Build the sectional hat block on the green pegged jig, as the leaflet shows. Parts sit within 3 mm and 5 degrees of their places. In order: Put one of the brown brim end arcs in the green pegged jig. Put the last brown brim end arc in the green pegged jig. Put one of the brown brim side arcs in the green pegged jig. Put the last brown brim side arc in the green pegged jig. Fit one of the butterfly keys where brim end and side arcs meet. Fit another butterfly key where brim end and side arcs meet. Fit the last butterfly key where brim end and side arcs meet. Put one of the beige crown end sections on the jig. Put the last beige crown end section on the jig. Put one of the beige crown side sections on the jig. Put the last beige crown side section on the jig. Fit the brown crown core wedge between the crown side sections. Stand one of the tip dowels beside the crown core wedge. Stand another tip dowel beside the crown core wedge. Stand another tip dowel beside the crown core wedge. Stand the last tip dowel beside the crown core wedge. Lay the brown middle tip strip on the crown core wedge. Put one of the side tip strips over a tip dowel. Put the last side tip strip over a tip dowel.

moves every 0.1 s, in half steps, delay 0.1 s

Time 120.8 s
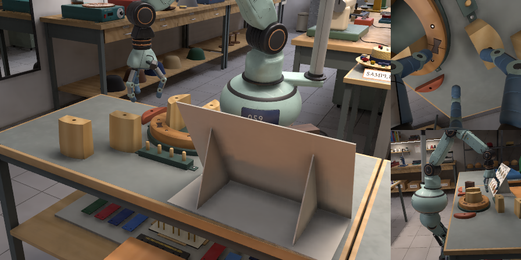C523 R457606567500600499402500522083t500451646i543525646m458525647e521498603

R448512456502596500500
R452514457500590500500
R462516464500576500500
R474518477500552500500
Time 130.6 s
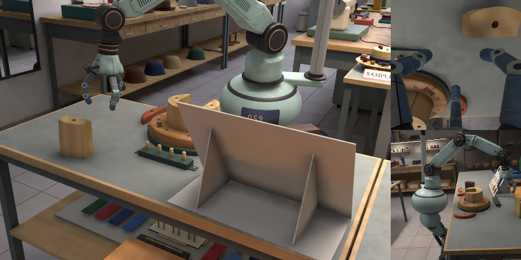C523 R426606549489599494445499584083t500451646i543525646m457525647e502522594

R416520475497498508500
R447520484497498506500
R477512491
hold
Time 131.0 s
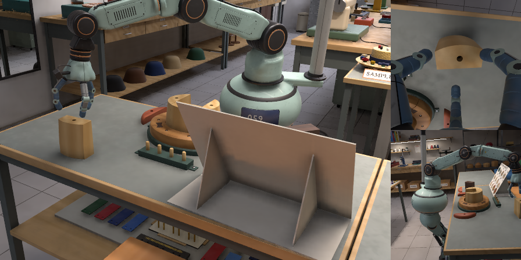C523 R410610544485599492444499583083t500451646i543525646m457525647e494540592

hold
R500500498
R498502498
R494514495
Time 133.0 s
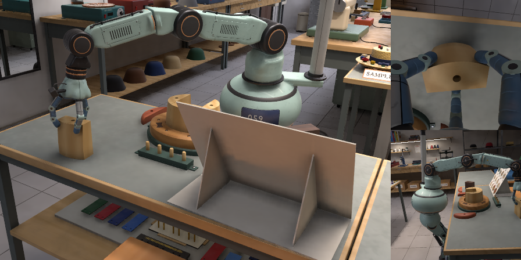C523 R407622543485598491444499583063t500459647i537519647m469519648e491551591

Rt500508500i489500499
R500500500t500509499i486501498
Rt500510498i484502497
hold
hold
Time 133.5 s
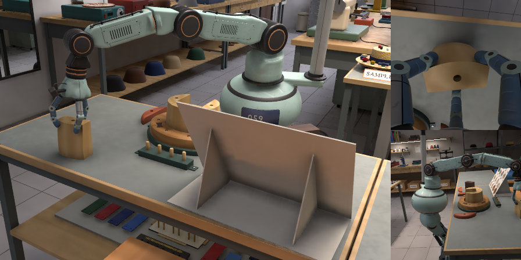C523 R407622543485598491444499583062t500461647i535521647m468520649e491551591

R500488500
R500474500
R508452505500492500500
R519438510500482500500
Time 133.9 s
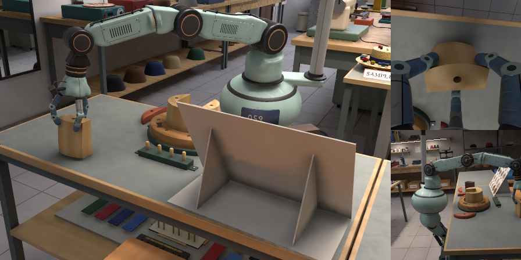C523 R407619543485599492444499583062t500462647i533523647m466519650e492547592

R533438516500472500500
R540446520500466500500
R542456523500462500500
R542462523500462498500
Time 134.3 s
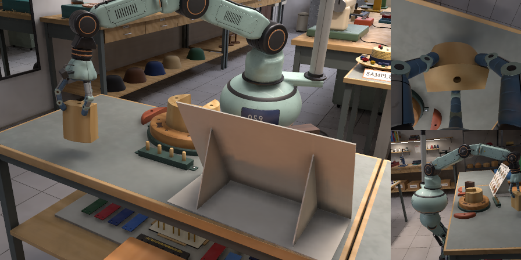C523 R414607546487598488427498568062t500462647i533523647m466519650e498527595

R544466523500462498500
R544468523500462500500
R544470523500462500500
R542472523500462498500
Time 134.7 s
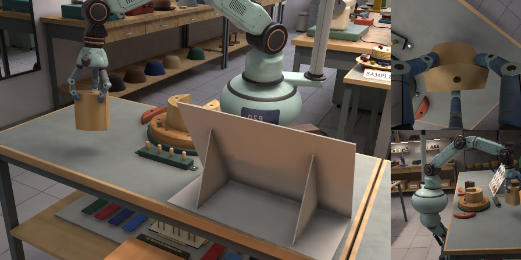C523 R424600551490598485410498544062t500462647i533523647m466519650e505514599

R542474523500462498500
R542476523500462498500
R544476523500460498500
R544478523502460500500
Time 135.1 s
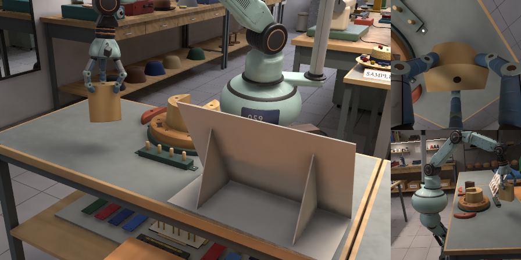C523 R434595556496598483401499516062t500462647i533523647m466519650e511505603

R542480523502462500500
R542480521500462498500
R542480521500462498500
R544482523500462500500
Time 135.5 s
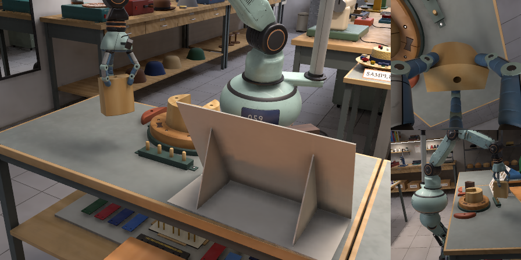C523 R443591561501598482401498487062t500462647i533523647m466519650e517499606

R544482523500462500500
R544482523500462498500
R544482523502460498500
R542484523502460500500
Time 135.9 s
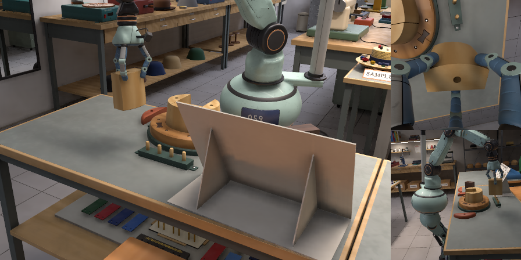C523 R453587566506598484409498459062t500462647i533523647m466519650e523493609

R542486521500462500500
R544486521500462498500
R542486523500462498500
R542486523500462500500
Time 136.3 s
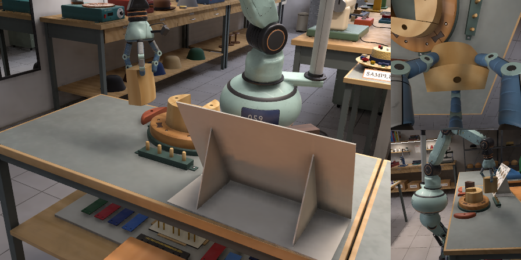C523 R463585570510599486425498434062t500462647i533523647m466519650e530489612

R544486523500462500500
R544488521502462498500
R544490521502462498500
R542490521500462500500
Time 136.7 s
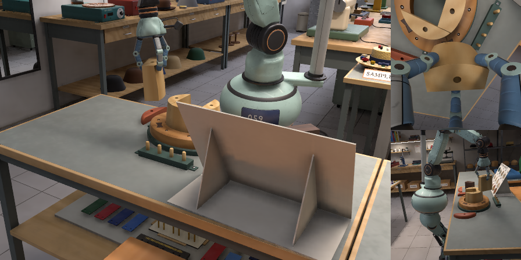C523 R472582575514599490447499415062t500462647i533523647m466519650e536485614

R544490521500462500500
R544490523500462500500
R544492523500462500500
R544492521500460498500
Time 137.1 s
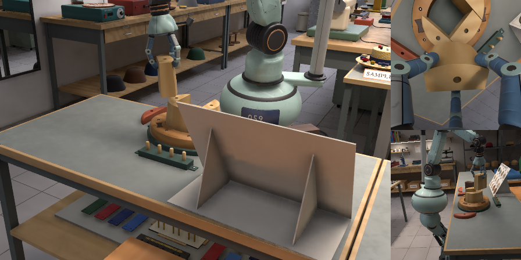C523 R481581579515599493470498405062t500462647i533523647m466519650e542482617

R544494521502460498500
R542496521502462500500
R542498521500462500500
R544498523500462500500
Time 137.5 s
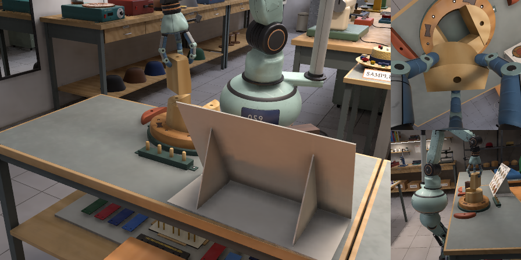C523 R491580585517599499503499400062t500462647i533523647m466519650e551479620

R544500523500462498500
R544504521500462498500
R544512521500462500500
R540514518500466500500
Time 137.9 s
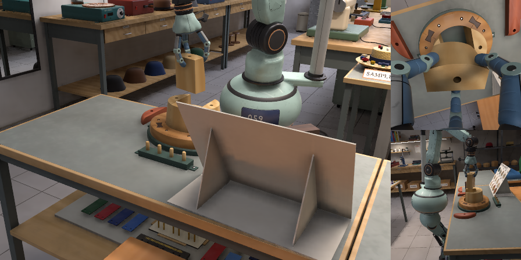C523 R501581590516599504532499405062t500462647i533523647m466519650e558477624

R525508513500480500500
R508502505500492500500
hold
hold
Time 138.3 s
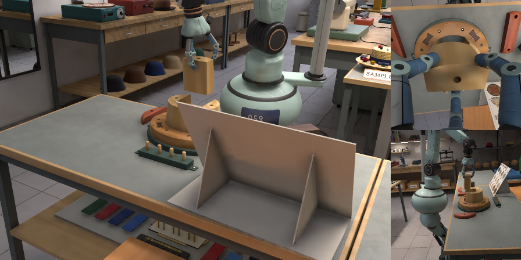C523 R506583592515599506545499410062t500462647i533523647m466519650e560477625

R508514503500494500500
R513526505500490500500
R510520505500492500500
hold
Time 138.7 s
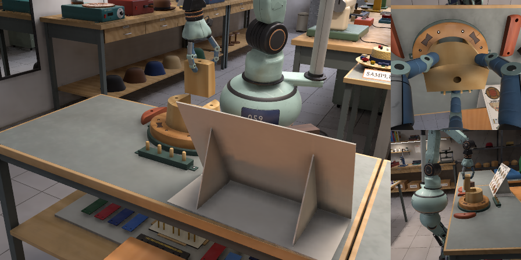C523 R507587593515599507549499413062t500462647i533523647m466519650e560477624

hold
hold
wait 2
R500498500498498502500
R502498500496498504500
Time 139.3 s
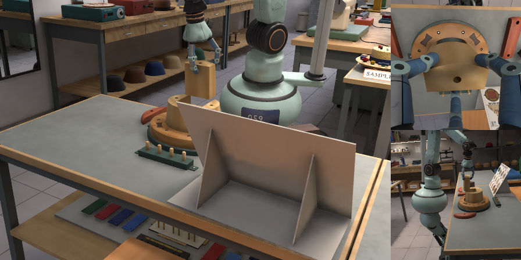C523 R507587593515599507550498413062t500462647i533523647m466519650e560477625

R502500500
R502500502498498502500
R500502502498498502500
R500504500496498502500
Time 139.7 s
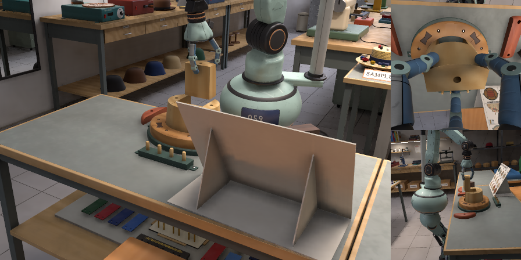C523 R507587593513599505551497414062t500462647i533523647m466519650e561477626

R500506500
R500506500
R500508500500500502500
R500508500
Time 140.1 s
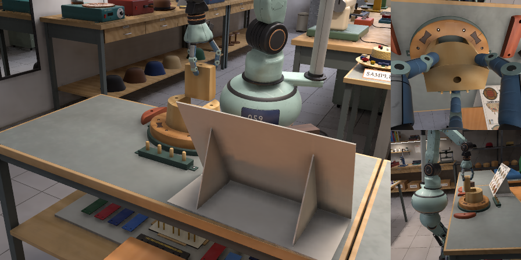C523 R507589593512599503551497414062t500462647i533523647m466519650e561477625

R500506500
R502504500
R502504500
R500506500
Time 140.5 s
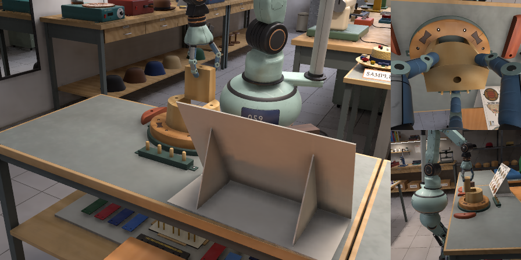C523 R508590593512599503552497414062t500462647i533523647m466519650e561477625

R498506500
hold
R500498500
hold
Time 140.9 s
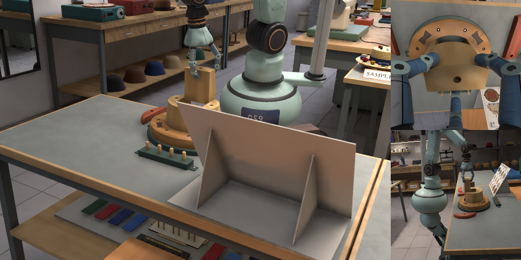C523 R507591593512599503552497414062t500462647i533523647m466519650e560477625

hold
R500514500
R500532500
R500548500
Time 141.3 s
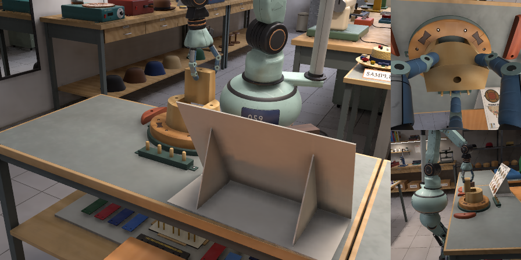C523 R507595593512599503552497414062t500462647i533523647m466519650e558477623

R500558500
R500562500
R500560500
R502554502
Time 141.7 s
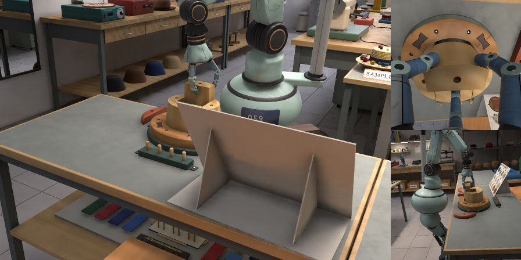C523 R507608593512599504552497414062t500462647i533523647m466519650e549480617

R502546502
R502536504
R502526504
R502518502
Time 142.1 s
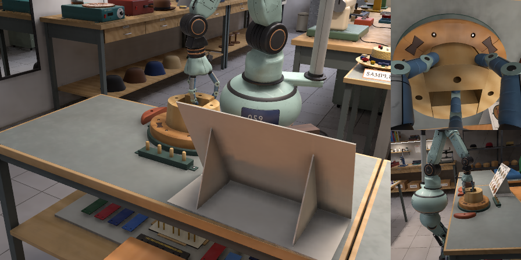C523 R508617594512599504552497414062t500462647i533523647m466519650e543483613

R502512500
hold
hold
R500504500t500499500i501497500m513493497
Ri500499500m505498499
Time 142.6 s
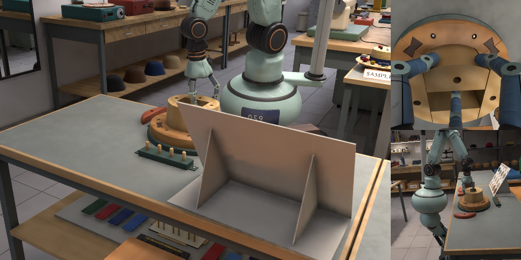C523 R508618594511599503552497414062t500462647i532523647m466519650e543483613

Ri500501500m499501500
Rt500498500i501503500m496502500
Rt500496500i503504500m495503500
Rt500485500i514508500m484509497
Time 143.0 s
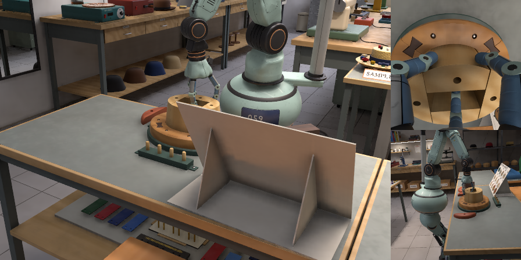C523 R508618594511599503552497414067t500459647i535523647m464521650e542483613

Rt500488500i514506500m488507498
Rt500493500i507501500m493504498
Rm500500499
R500498500i498497500m502499499
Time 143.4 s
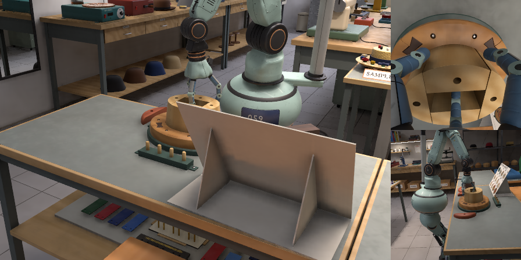C523 R508618594511599503552497414092t500447647i547528647m453527647e542483613

R500494500
R500478500
R506458497500498500500
R537448476500490500500
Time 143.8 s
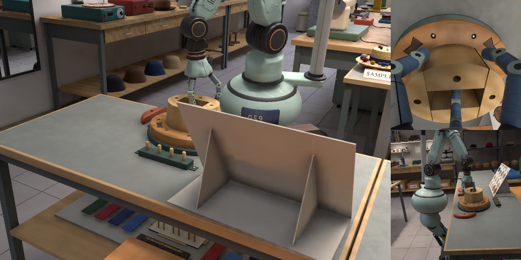C523 R508615594511599503552497414089t500447647i545526647m454526647e546482615

R570448451500478502500
R596464434498470504500
R611482422498466504500
R618492418498464504500
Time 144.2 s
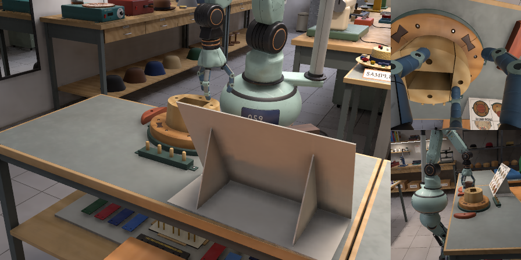C523 R524606582508600504566498425089t500447647i545526647m454526647e560478620

R618498418496462502500
R618500418496462502500
R620504416496462502500
R622506417494462501500
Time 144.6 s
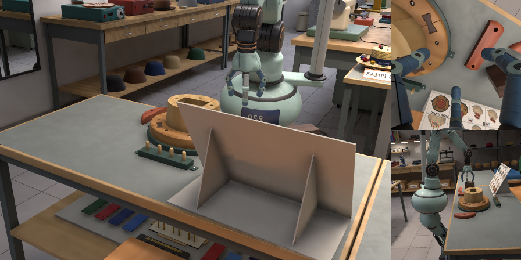C523 R549605564503600505584500446089t500447647i545526647m454526647e564479616

R619510418494464499500
R615514422494464499500
R606518427494466499500
R578520446496476500500
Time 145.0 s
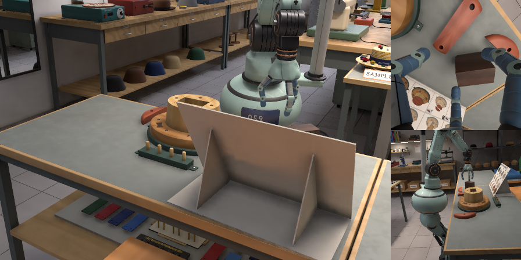C523 R573607547500600502596501471089t500447647i545526647m454526647e570483604

R550520465498484498500
R524512484498492498500
hold
hold
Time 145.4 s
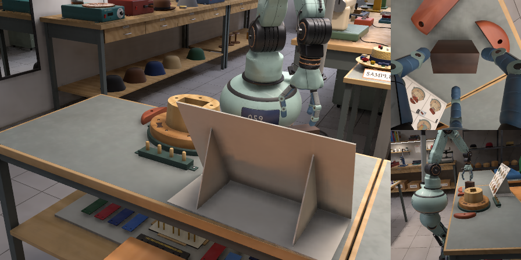C523 R583610541499600501598501481089t500447647i545526647m454526647e572485599

hold
R496510498
R494522497
R494532499500502500500
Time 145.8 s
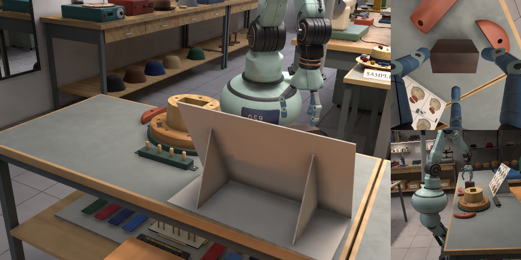C523 R582612540500600500598500481089t500447647i545526647m454526647e572486597

R498538500
R500532500
R500522500
hold
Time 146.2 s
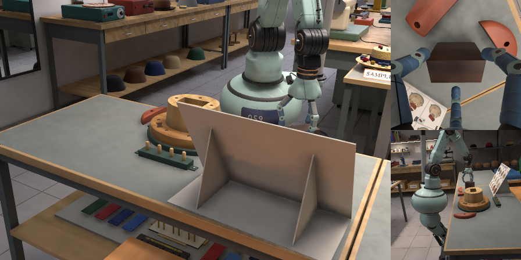C523 R582619540500600501598500480089t500447647i545526647m454526647e573489592

hold
hold
Rt500510500i492495500m516491500
hold
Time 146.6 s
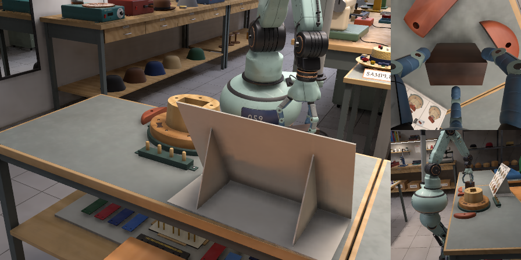C523 R582619540500600500598500480085t500449647i544525647m457525647e573489592

hold
Rm509495499
Rt500503499i496499499m513492498
Rt500504498i495499499m513492498
Rt500506497i493500498
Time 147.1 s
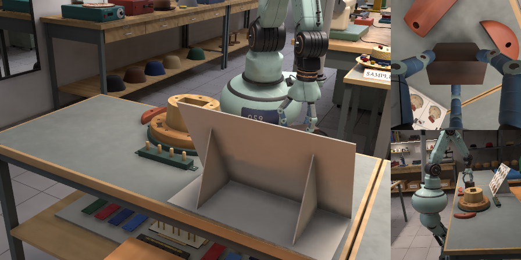C523 R582619540500600500598500480069t500455647i539521647m467520647e573489592

Rt500507497i491501498
Rt500508498i490502498
Rt500507500i490503499
hold
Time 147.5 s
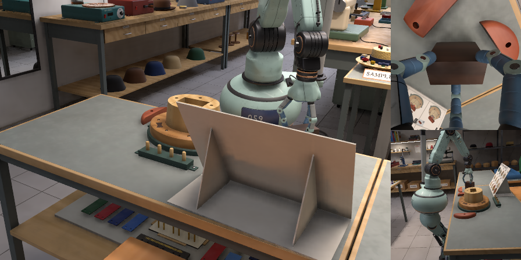C523 R582619540500600500598500480067t500458645i538521646m466520648e573489592

hold
R500490500
R500474500
R496452502
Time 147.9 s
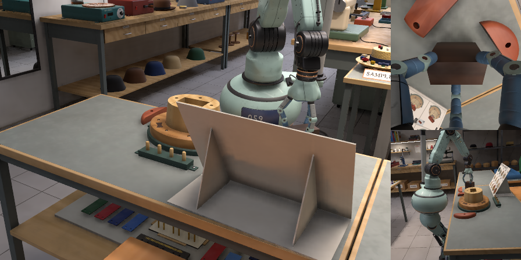C523 R582618540500600500598500480067t500459646i536523646m465520649e573488594

R489430507500504500500
R472416515500510500500
R453412523500514500500
R436420533500518500500
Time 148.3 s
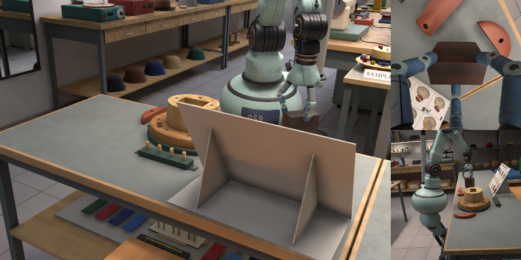C523 R579605542500600500597500476067t500459646i536523646m465520649e570483604

R425432540500522500500
R419444544500526500500
R415452545502526500500
R410462549502528500500
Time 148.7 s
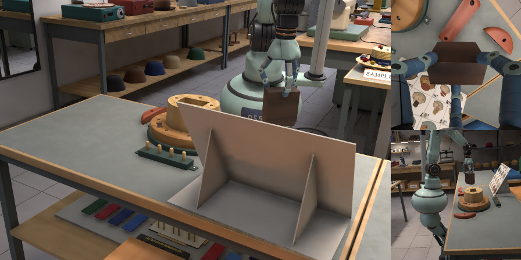C523 R561589552501600499591499459067t500459646i536523646m465520649e567477624

R406470550502530502500
R404476550502530502500
R404480550502528502500
R404484550500530502500
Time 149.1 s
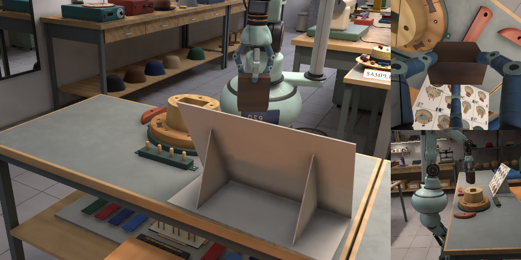C523 R541583562501600500580499440067t500459646i536523646m465520649e568476632

R404488552502530502500
R402492552502530502500
R402498550502530502500
R404502550502530502500
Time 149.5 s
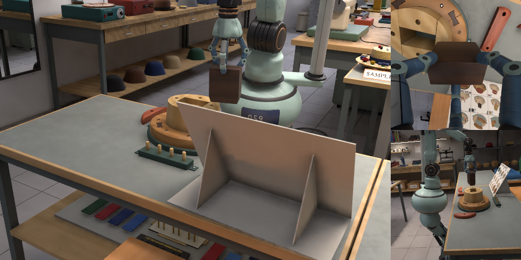C523 R521581573501600499565499424067t500459646i536523646m465520649e568476631

R408508550502528502500
R427512538502522502500
R451514525502514502500
R477510512500508502500
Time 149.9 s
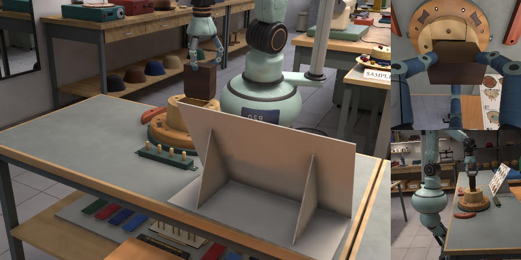C523 R504583583501600500550499413066t500459646i536523646m465520649e563476626

R491504505
hold
hold
hold
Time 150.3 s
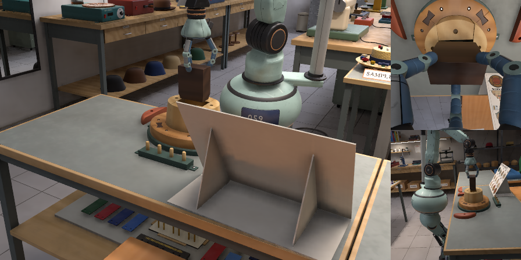C523 R502584584500600500548499412066t500459646i536523646m465520649e563477626

R500498500500498502500
R500498500500498504500
R500500498498498504500
R500502498498498502500
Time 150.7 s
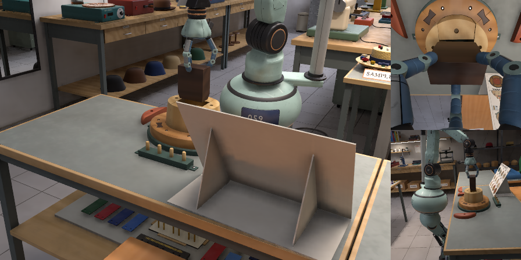C523 R502584584498600499549500413066t500459646i536523646m465520649e563476626

R500504500498498502500
R500506500
R500506500500498502500
R500506500
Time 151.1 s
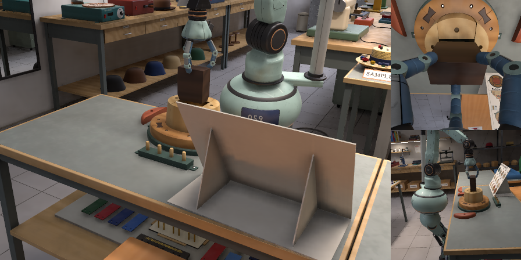C523 R502586583497600498550500414066t500459646i536523646m465520649e563476626

R502506500
R502506500
R500504500
R500504500
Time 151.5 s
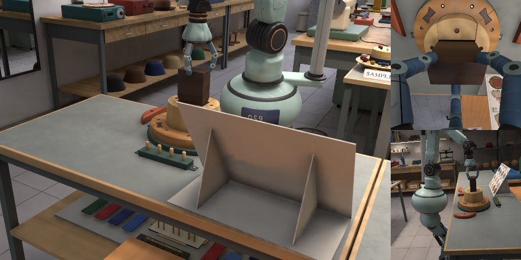C523 R502587583497600498551500414066t500459646i536523646m465520649e562477626

R500506500
R500508500
R500508500
R500508500
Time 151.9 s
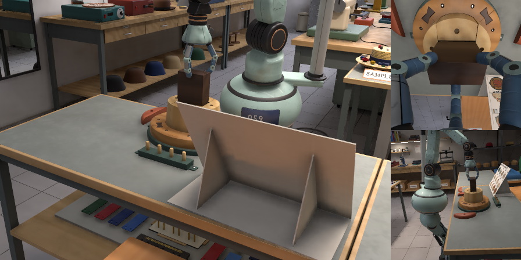C523 R502589583497600498551500414066t500459646i536523646m465520649e561477625

R500508500
R500510500
R500510500
R500508500
